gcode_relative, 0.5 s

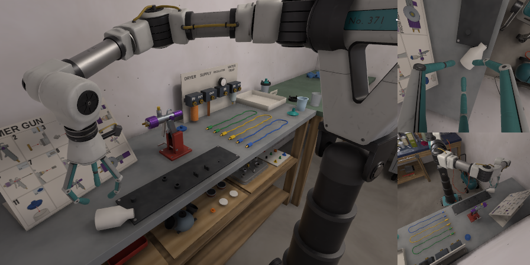R 578 -296 128, 5 -22 -97, 7 97 -22, 51, tips 0 -32 199, 28 16 200, -28 16 200. Base. Camera 529 217 530, -40 -79 -46, -89 46 -2

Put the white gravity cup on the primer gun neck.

G91 G1 X-0.8 Y19.8 Z-27.2 A7.3 B2.0 C-6.3 S51.0
